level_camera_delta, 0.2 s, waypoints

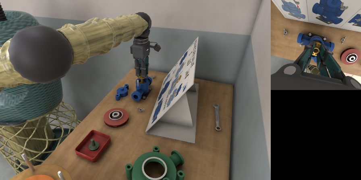R 14 440 775, 0 100 0, -42 0 -91, 17. Camera 569, -2 58 82, 100 4 0

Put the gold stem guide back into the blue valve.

R500503500500500500483
